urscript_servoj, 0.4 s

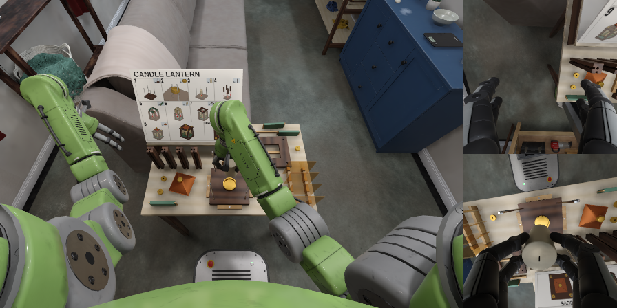R joints -30 -18 75 53 122 144 69, 433 3 1028, -1 -2 -100, 12 99 -2, 31, tips 19 -24 146, 18 23 146, -18 22 146, -18 -23 146. L joints 33 29 15 74 106 164 162, 509 480 1045, 0 0 -100, 0 -100 0, 126, tips 18 74 147, 18 -74 147, -18 -74 147, -18 74 147. Torso joints 844. Base. Camera 102 3 1674, 50 0 -87, 0 -100 0
servoj([-0.5224, -0.3203, 1.3150, 0.9300, 2.1293, 2.5208, 1.2108]) # right
rq_move(192) # right
set_thumb([0.019, -0.024, 0.146]) # right
set_index([0.018, 0.023, 0.146]) # right
set_middle([-0.018, 0.022, 0.146]) # right
set_ring([-0.018, -0.023, 0.146]) # right
servoj([0.5830, 0.5054, 0.2593, 1.2979, 1.8462, 2.8606, 2.8342]) # left
rq_move(0) # left
set_thumb([0.018, 0.074, 0.147]) # left
set_index([0.018, -0.074, 0.147]) # left
set_middle([-0.018, -0.074, 0.147]) # left
set_ring([-0.018, 0.074, 0.147]) # left
set_torso([0.844])
set_base([0.000, 0.000, 0.0000])

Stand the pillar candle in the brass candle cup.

servoj([-0.5261, -0.2302, 0.9617, 1.0100, 2.3826, 2.1654, 1.3520]) # right
rq_move(221) # right
set_thumb([0.019, -0.014, 0.143]) # right
set_index([0.018, 0.009, 0.141]) # right
set_middle([-0.018, 0.009, 0.142]) # right
set_ring([-0.018, -0.009, 0.141]) # right
servoj([0.5834, 0.5025, 0.2687, 1.2880, 1.8518, 2.8555, 2.8389]) # left
set_base([0.000, 0.000, 0.0001])
